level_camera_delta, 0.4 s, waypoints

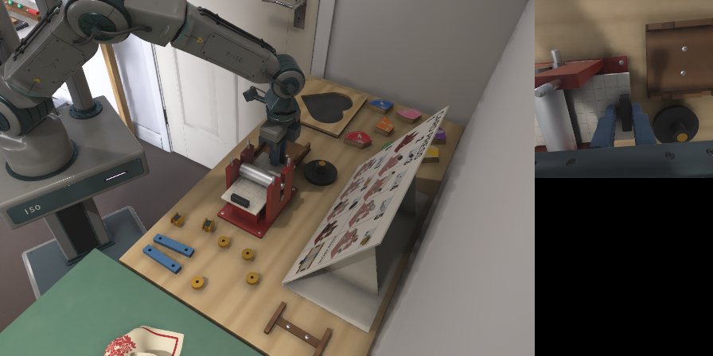R 48 661 718, -1 100 0, 52 1 86, 19. Base. Camera 753, 2 71 70, 100 -3 0

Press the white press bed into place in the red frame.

R500498499500500500517 B500500500
